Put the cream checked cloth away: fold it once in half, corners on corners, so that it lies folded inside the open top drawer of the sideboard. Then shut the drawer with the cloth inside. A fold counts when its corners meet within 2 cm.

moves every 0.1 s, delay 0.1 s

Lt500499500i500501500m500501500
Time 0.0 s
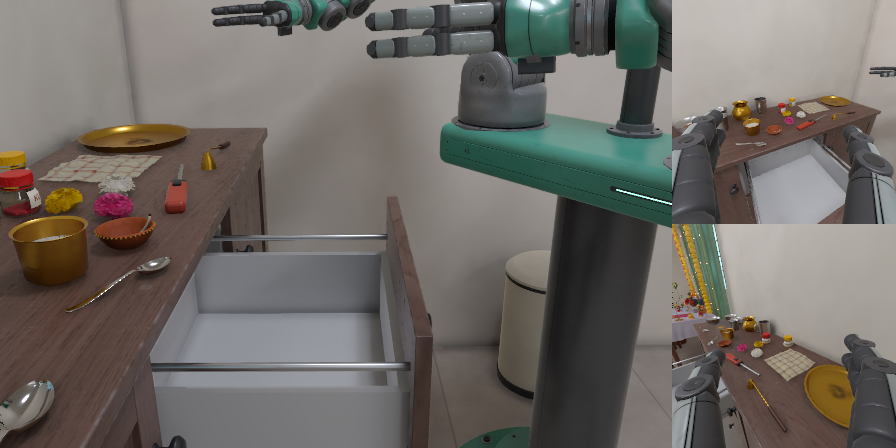C520 R452511581431507428427495568126t500425646i512574647m488574647e547463633 L519509407410509544544507589126t500575645i512426647m488426647e634467376

R496504496503499498500t500506500i500494500m500494500 L495501505499501499500t500494500i500506500m500506500
R490508490507497496500t500512500i500489500m500489500 L487504514497501497500t500488500i500512500m500512500
R485512484510496494500t500511500i500489500m500489500 L477506523496502495500t500489500i500512500m500512500
R483513482511496494500t500509499i500490499m500490499 L471508530494503493500t500491500i500511500m500511500
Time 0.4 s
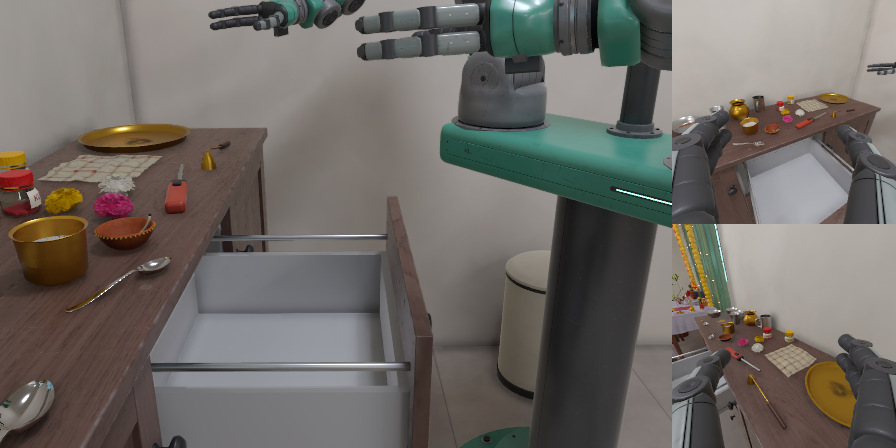C520 R450513579434514426425494566114t500434646i512565647m488565647e544461631 L516510411411513544546508589113t500566646i512435647m488435647e631466376

R483514480512496493500t500507500i500489500m500489500 L466509535493504492500t500493500i500511500m500511500
R483514481512496493500t500506500i500489500m500489500 L464509538493504492500t500494500i500511500m500511500
R483514481512495493500t500506500i500488500m500488500 L463510539493503492500t500494500i500511500m500511500
R483514481512495494500t500506500i500489500m500489500 L463511540492503492500t500493500i500511500m500511500
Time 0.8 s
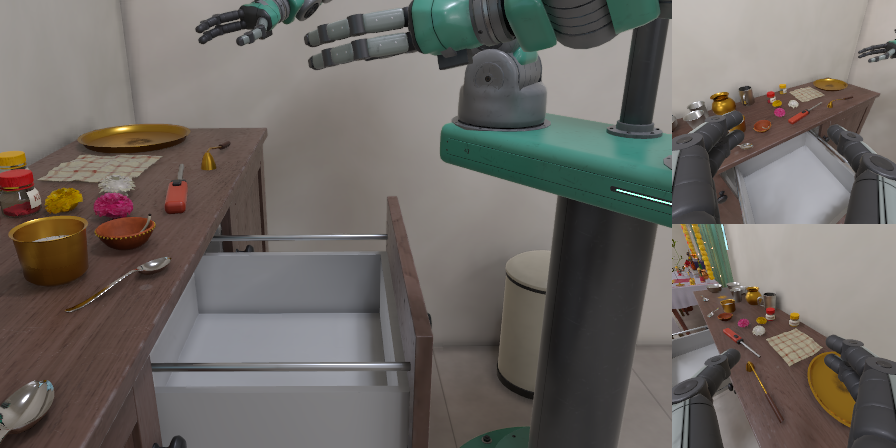C520 R443519571441532426420491560092t500443646i512552647m488552647e531453622 L502514425416526548552511585091t500557646i512449647m488449647e615462382

R483514481512496494500t500507500i500489500m500489500 L463512540492503491500t500493500i500511500m500511500
R483514482512496493500t500508500i500488500m500488500 L462511540492504491500t500492500i500512500m500512500e443477534
R483513481512496493500t500509500i500495500m500495500 L462511539492503492500t500491500i500505500m500505500e442477539
R483514481512496493500t500509500i500495500m500495500 L462512540493503492500t500491500i500505500m500505500
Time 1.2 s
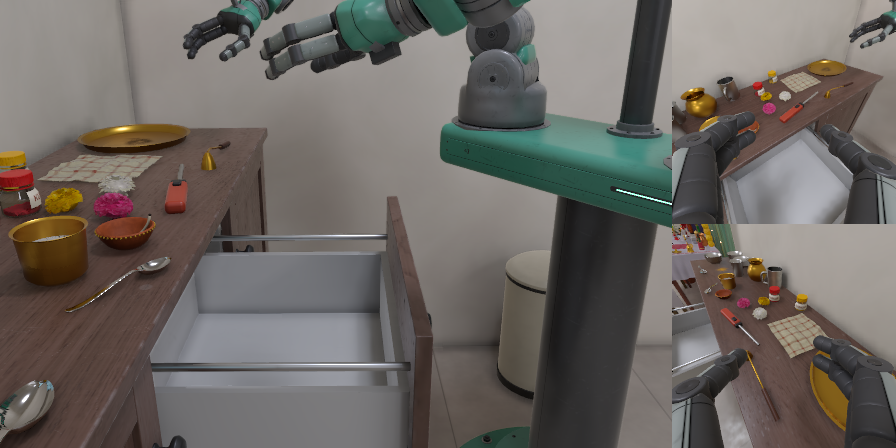C520 R436526564450550429416490553069t500452646i512538647m488538647e517447611 L487519441423541549558514580069t500548646i512462647m488462647e593454393

R484514481512496494500t500509500i500497500m500497500 L463512539493503492500t500491500
R483514481512496494500t500504500 L462511538492503492500t500500499i500501500m500501500
R482514481512495493500t500507499i500493499m500493499 L462511540492503492500t500493499i500507499m500507499
R483515481512495493500t500502500i500499500m500499500 L461510539492503492500t500497500i500501500m500501500
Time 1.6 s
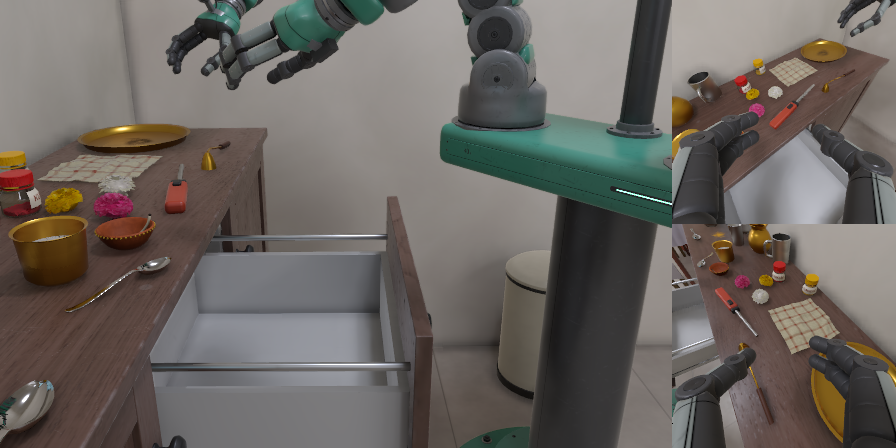C520 R429532556460565436411490545058t500460646i512535647m488535647e504442595 L472524458431555548564515575059t500541646i512465647m488465647e570445414

R483516481512496493500t500505499i500497499m500497499 L463513540493504492500t500495499i500504499m500504499
R483514481512496494500t500501500i500502500m500502500 L462513539493504492500t500498500i500498500m500498500
R483514480512495494500t500501500 L463516538493503492500t500499500
R483514481512495494500 L464519538492503492500
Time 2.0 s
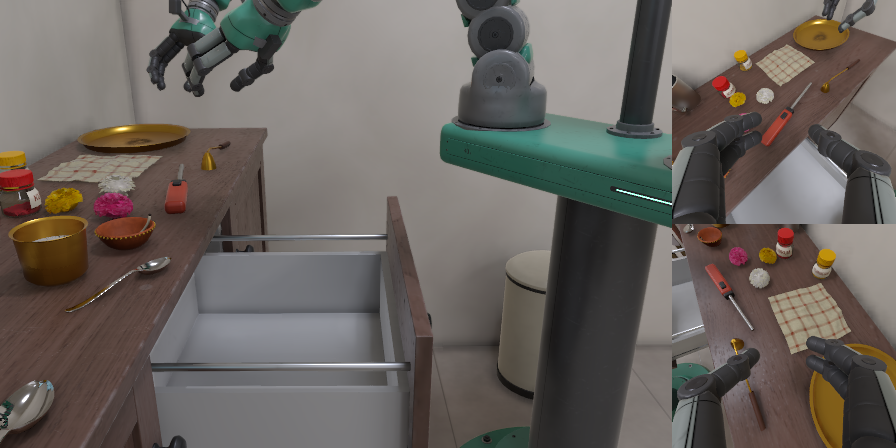C520 R422538548471579446408492537051t500464645i512533646m488533646e491442578 L457529474442568545570514570051t500536645i512467646m488467646e549442441

R483514481512496494500 L464522537492504493500
R484515482511496494500 L467527535493504492500
R483515482511496494500 L469526532494503493500
R483515481511496494500 L473527530495503493500
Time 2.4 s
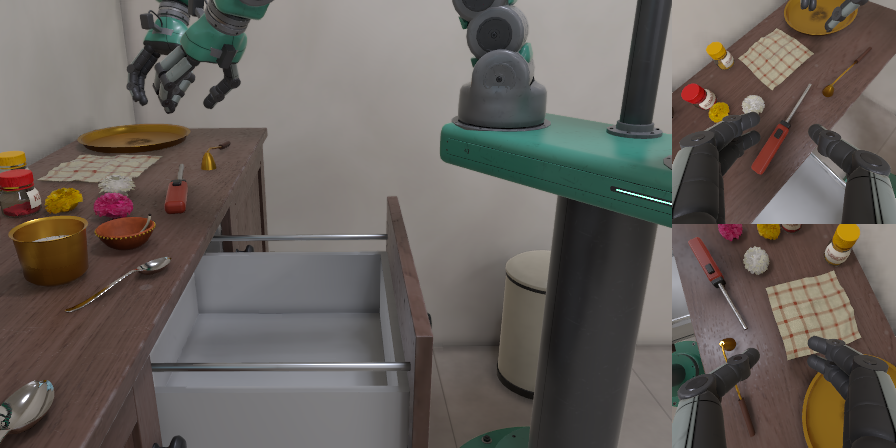C520 R415544541483589459405495530052t500464645i512534646m488534646e480445562 L443538489453579539576513564053t500536645i512466646m488466646e534451461

R484514481511496494500 L476523524496503495500
R485514482510496494500 L481519519497503496500
R490510488507497496500 L487513511498501497500
R495504494 L494506504
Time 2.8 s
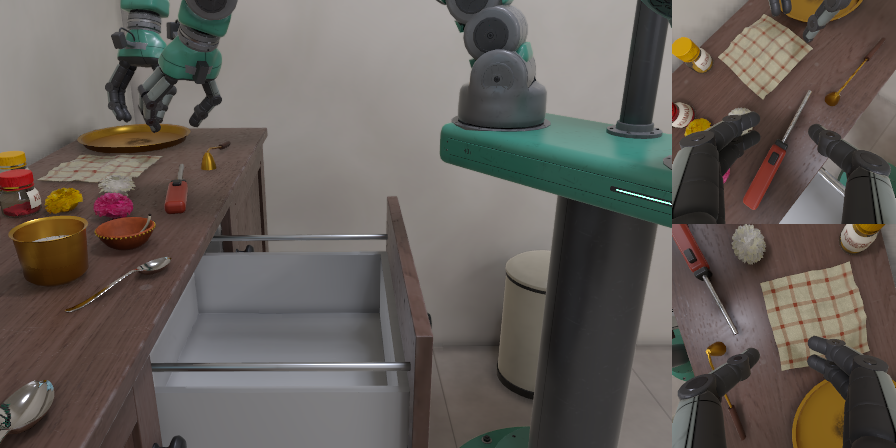C520 R409550534493596472403500524052t500464645i512534646m488534646e471453551 L434546499460584536579512560053t500536645i512466646m488466646e522465465

L499502500500500500500
hold
R500500500
hold
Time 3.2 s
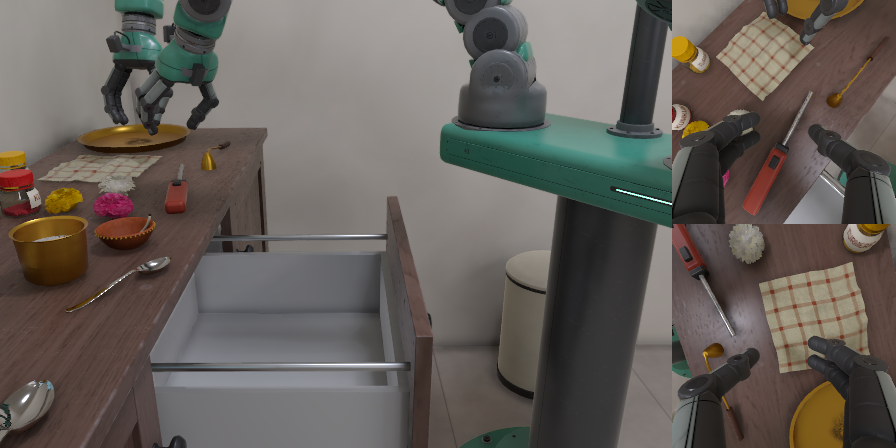C520 R409551533494596473403500523052t500464645i512534646m488534646e470455550 L434547499461585535579512560053t500536645i512466646m488466646e520467465

R498501499501499500500t500503500i500498500m500498500 Lt500497500i500503500m500503500
R491507496504497499500t500504500i500497500m500497500 L500500500t500495500i500505500m500505500
R483514492508495499500t500502500i500498500m500498500e485526494 Lt500495500
R478520488511493499500t500504500i500497500m500497500e479534491 Lt500495500i500505500m500505500
R476522486512492499500t500499500i500500501m500500501e474536487 Lt500495500i500505500m500505500
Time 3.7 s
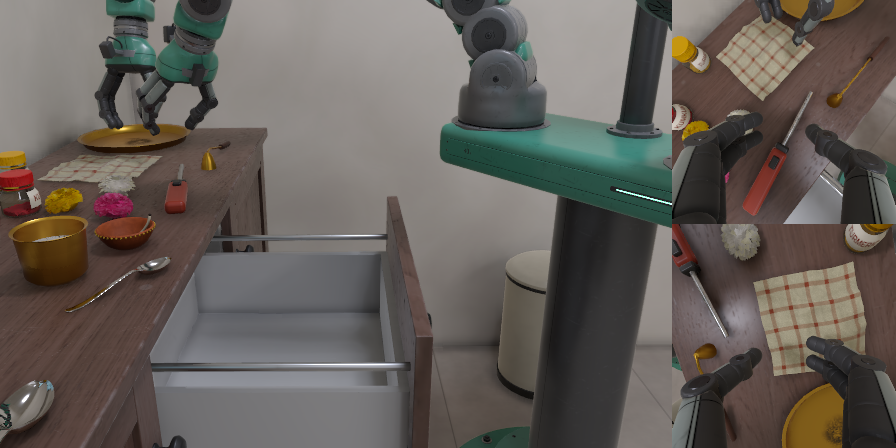C520 R405554532496598479402500520048t500467645i512532646m488532646e466460549 L434547499461585535579512560045t500532645i512470647m488470647e521467465

R475522487512493499500t500499500i500501500m500501500e473537485 Lt500499500i500501500m500501500
R477520489511494499500i500501500m500501500e476535484 Lt500492498i500506499m500506499
R483517492508495500500e483526484 L500500500t500499500i500501500m500501500
R490515494506497500500e490517486 Lt500492498i500506499m500506499
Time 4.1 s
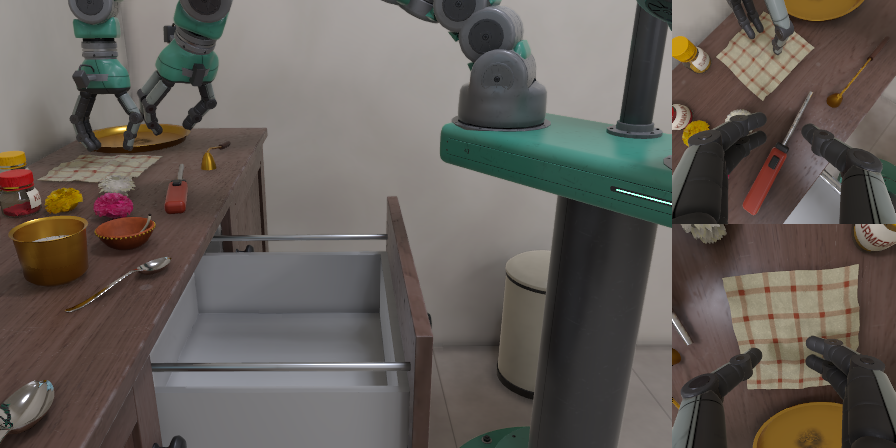C520 R395562528500600495400500510048t500467645i512532647m488532647e455476544 L434547499460585535579512560036t500527645i512474646m488474646e521467465

R494513498503498501500 L500500500t500501501i500500501m500500501
R498512499
R500511500
R500510499500500500500 Li500499500m500499500
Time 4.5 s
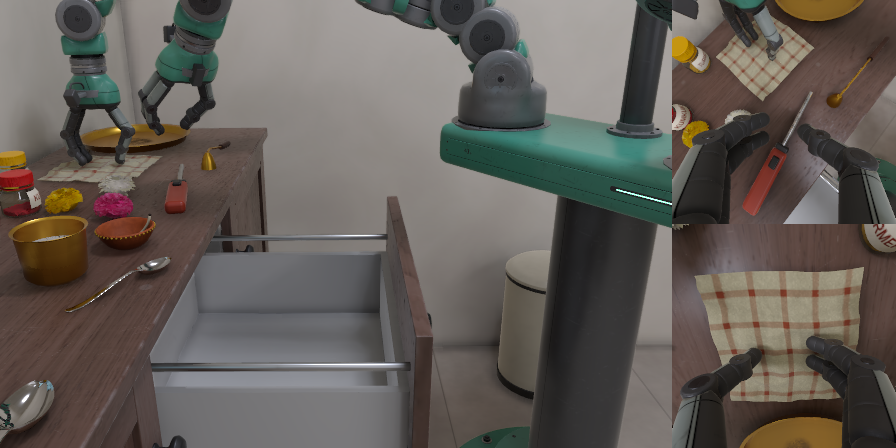C520 R392568526500600500400500506048t500467645i512532647m488532647e452481540 L434547499461585535579512560031t500524645i512476647m488476647e520467465

R502506499500498500500 Lt500501500
R506503499500495500500
R510503499500491500500
R513503499500489500500
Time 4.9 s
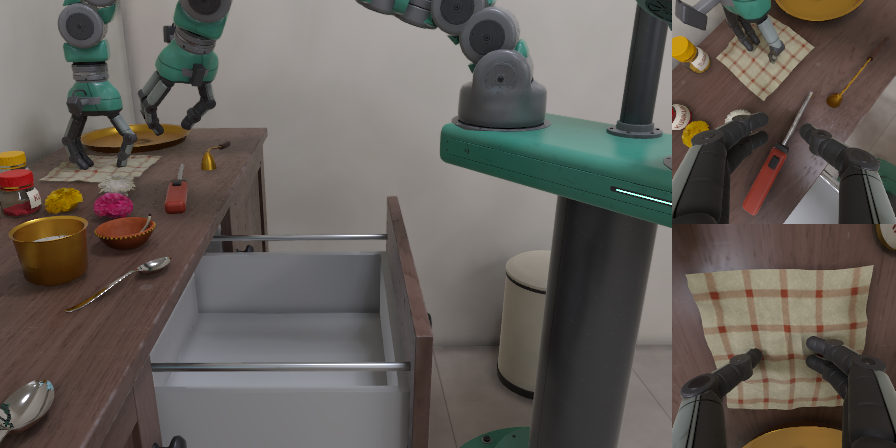C520 R393570526499600500400499503047t500468645i512532646m488532646e453482540 L434547499461585535579512560034t500526645i512475647m488475647e520468465

R516503499500487499500
R517503498500486499500
R517503498500485499500t500498501
R519503499500484499500i500499500
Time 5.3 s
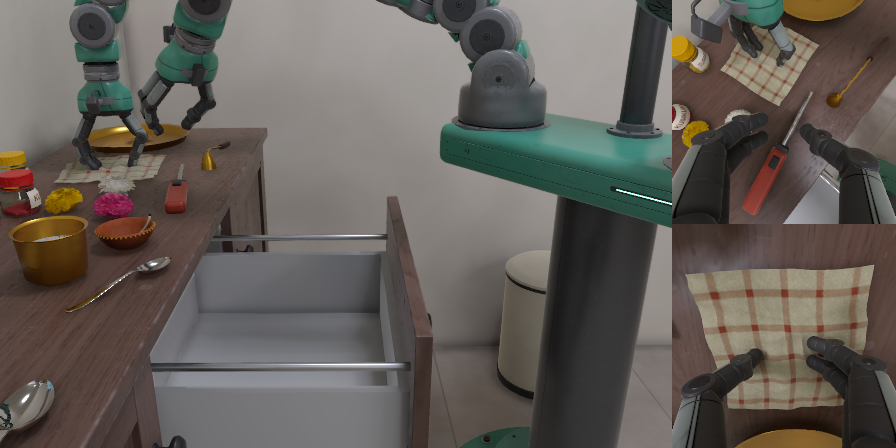C520 R399570525499600500401499486047t500468645i512533646m488533647e457477538 L434547499461585535579512560034t500526645i512475647m488475647e520468465

R519503499500484499500m500499500
R518503499500485500500
R517503498500486500500t500497500i500499500
R515503499500487499500
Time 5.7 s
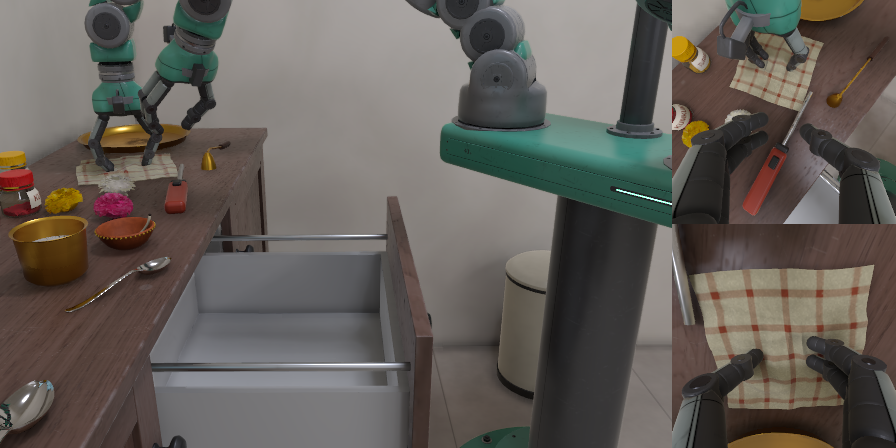C520 R405570524499600500406499465047t500469645i512533646m488532647e462473535 L434547499461585536579512560034t500526645i512475647m488475647e520468465

R512503499500490499500t500496501i500499500
R510503499500492499500e508500498
R507503500500495499500t500497501i500499501
hold
